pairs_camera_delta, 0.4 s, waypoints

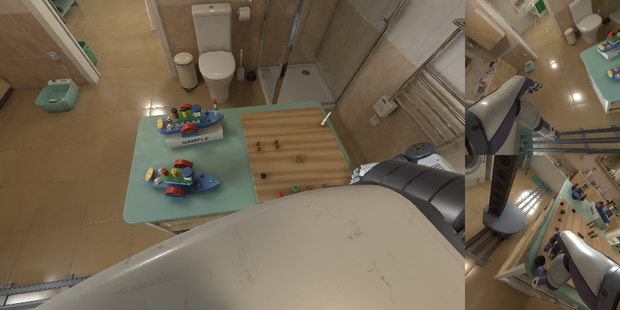R 515 128 725, 0 50 87, -99 12 -7, 23, tips 16 20 106, 17 73 107, 6 44 74, -10 40 66, -22 39 60. L -578 87 152, 0 50 87, 39 80 -46, 96, tips 15 12 123, 21 -106 124, 4 -106 125, -13 -107 122, -28 -104 102. Base. Head -23 60. Camera 707, 0 -50 -87

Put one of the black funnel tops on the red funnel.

R: position x=+0 y=+5 z=+9 rotation rx=+0.1 ry=+0.0 rz=+0.0 grip=-9 thumb thumb_x=+1 thumb_y=+5 thumb_z=+0 index index_x=+1 index_y=-7 index_z=+0 middle middle_x=+0 middle_y=+0 middle_z=+0 ring ring_x=+0 ring_y=+0 ring_z=+0 little little_x=+0 little_y=+0 little_z=+0 | L: position x=+0 y=+0 z=+0 | base forward=+0 left=+0 turn_left=+0.0 | head pan=+0.1 tilt=+0.0
